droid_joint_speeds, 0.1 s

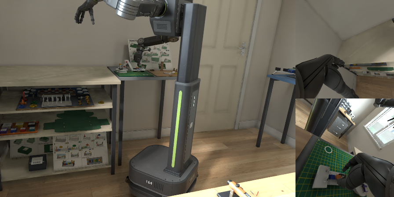R joints 35 49 -47 69 99 -80 -109, 458 -304 873, 7 4 -100, -34 94 2, 12, tips 13 22 104, 13 56 105, 5 37 62, -8 34 55, -18 33 50. L joints -61 74 81 131 80 -76 26, 380 402 1195, 0 0 -100, -100 0 0, 81, tips 13 10 103, 18 -89 104, 3 -90 105, -11 -90 102, -24 -88 86. Torso joints 846. Base. Camera -635 1472 1205, 46 -84 -29, -86 -50 6

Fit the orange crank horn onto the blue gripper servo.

[0.18, 0.08, -0.39, -0.01, 0.23, 0.16, -0.07, 0.85, 0.000, 0.000, 0.000, 0.000, 0.000, 0.000, 0.000, 0.000, 0.000, 0.000, 0.000, 0.000, 0.000, 0.000, 0.000, 0.00, -0.01, 0.00, 0.01, -0.01, 0.01, 0.00, 0.00, 0.000, 0.000, 0.000, 0.000, 0.000, 0.000, 0.000, 0.000, 0.000, 0.000, 0.000, 0.000, 0.000, 0.000, 0.000, 0.003, 0.000, 0.000, 0.00]
